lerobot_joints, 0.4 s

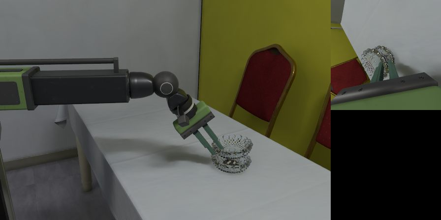R joints -70 219 2 -53 87, 344 843 823, 17 57 -80, -24 -76 -60, 17. Torso joints 528. Camera 1003 364 1246, -85 40 -35, 43 90 0
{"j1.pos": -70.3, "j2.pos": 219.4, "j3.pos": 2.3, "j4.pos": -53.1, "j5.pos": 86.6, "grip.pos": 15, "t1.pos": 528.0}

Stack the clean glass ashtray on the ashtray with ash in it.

{"j1.pos": -70.3, "j2.pos": 238.0, "j3.pos": 1.9, "j4.pos": -58.3, "j5.pos": 86.9, "grip.pos": 0, "t1.pos": 526.8}
